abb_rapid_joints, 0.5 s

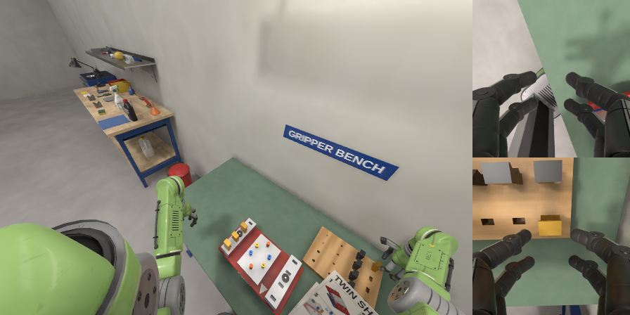R joints 35 45 0 39 149 101 139, 541 -524 101, 0 0 -100, 90 -44 0, 44, tips 19 -30 147, 18 30 146, -18 30 146, -18 -30 146. L joints 30 -35 75 70 125 142 -131, 377 366 209, 0 0 -100, 71 -71 0, 33, tips 18 24 147, 18 -25 147, -18 -25 147, -18 25 146. Torso joints 848. Base. Camera 114 27 904, 72 25 -64, 33 -94 0
T_ROB_R: MoveAbsJ [35.4,44.9,0.3,38.8,148.9,101.1,139.1], vmax, fine, tool0;
T_ROB_R: g_MoveTo 44.5;
T_ROB_R: Set_thumb [18.8,-30.3,147.1];
T_ROB_R: Set_index [18.4,30.2,146.2];
T_ROB_R: Set_middle [-18.4,29.7,146.4];
T_ROB_R: Set_ring [-18.4,-29.7,146.3];
T_ROB_L: MoveAbsJ [30.1,-34.6,74.9,69.7,124.6,142.2,-130.5], vmax, fine, tool0;
T_ROB_L: g_MoveTo 32.9;
T_ROB_L: Set_thumb [18.3,24.0,146.9];
T_ROB_L: Set_index [18.4,-24.8,146.5];
T_ROB_L: Set_middle [-18.4,-24.6,146.7];
T_ROB_L: Set_ring [-18.4,24.6,146.4];
Set_torso [847.5];
Set_base [0.0,0.0,0.0];

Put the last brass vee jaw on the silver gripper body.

T_ROB_R: MoveAbsJ [35.4,48.7,-4.2,33.3,152.3,92.4,142.5], vmax, fine, tool0;
T_ROB_R: g_MoveTo 16.1;
T_ROB_R: Set_thumb [18.8,-17.6,146.4];
T_ROB_R: Set_index [18.4,19.7,146.4];
T_ROB_R: Set_middle [-18.4,15.6,146.4];
T_ROB_R: Set_ring [-18.4,-16.6,146.3];
T_ROB_L: g_MoveTo 32.2;
T_ROB_L: Set_thumb [18.3,24.7,146.5];
T_ROB_L: Set_index [18.4,-24.6,146.6];
T_ROB_L: Set_middle [-18.4,-23.8,146.9];
T_ROB_L: Set_ring [-18.4,24.7,146.4];
Set_base [-0.1,0.0,0.0];
